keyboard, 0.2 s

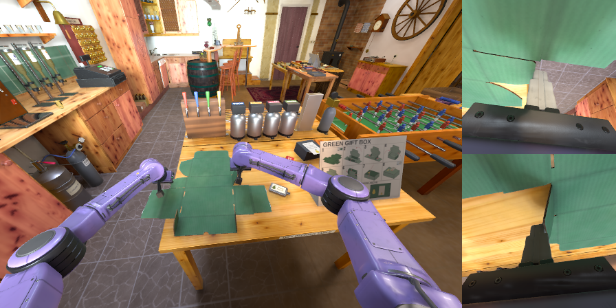R 42 559 561, -2 89 45, -100 0 -5, 0. L -327 625 543, -3 89 45, -100 -1 -5, 0. Base. Camera 639, 0 62 78, 100 0 0

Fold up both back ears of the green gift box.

R> a33 f12 s2
